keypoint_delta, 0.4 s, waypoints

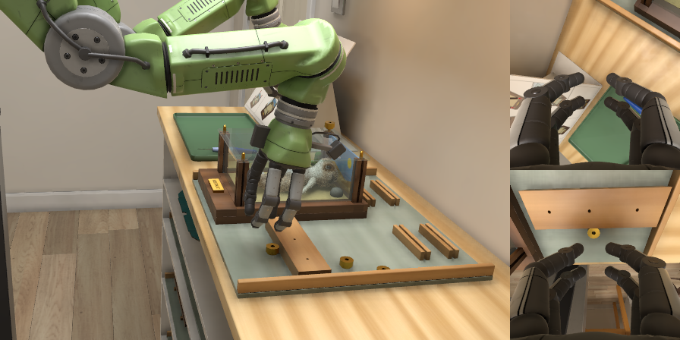R 41 380 849, -20 98 -4, 24 0 -97, 27, tips 19 -22 147, 18 21 146, -18 21 146, -18 -22 147. L 98 288 1325, 40 91 15, -64 39 -66, 28, tips 19 22 147, 18 -22 146, -18 -22 147, -18 22 147. Base. Camera 455, 2 34 94, 100 -7 0

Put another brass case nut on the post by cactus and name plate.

R480549498538506503536505512t500500500i500500500m500500500r500500500 L500500500503498503497502497i500500500m500500500r500500500 B500500500
